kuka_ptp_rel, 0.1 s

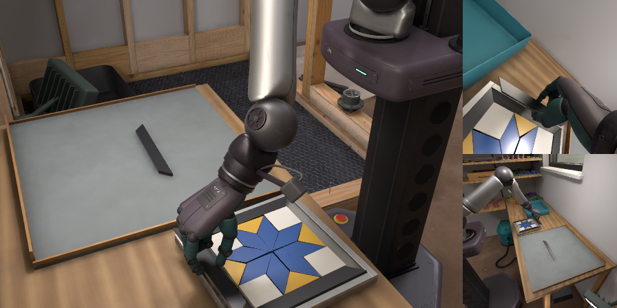R joints -14 62 33 84 85 -38 -81, 593 329 59, 0 0 -100, 100 9 0, 10, tips 15 29 124, 16 64 125, 6 44 65, -10 42 59, -22 41 53. Torso joints 692. Base. Camera 794 858 650, -34 -75 -57, -91 41 0

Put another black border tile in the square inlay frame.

PTP_REL {A1 -0.25, A2 0.16, A3 -0.24, A4 0.00, A5 -0.49, A6 -0.07, A7 0.54}
GRIP(0.0)
